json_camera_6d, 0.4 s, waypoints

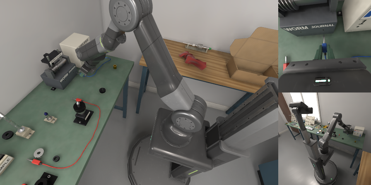R -364 -121 854, -62 39 68, 25 -72 64, 15. Base. Camera 662, 10 -64 -76
{"arm": {"position": [-0.364, -0.121, 0.854], "rotation": [-0.742, -0.572, -0.350, 0.254, -0.723, 0.642], "gripper": 0.015}, "base": [0.000, 0.000, 0.000]}

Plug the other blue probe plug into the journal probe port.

{"arm": {"position": [-0.381, -0.126, 0.856], "rotation": [-0.742, -0.571, -0.350, 0.254, -0.724, 0.642], "gripper": 0.000}, "base": [0.000, 0.000, 0.000]}
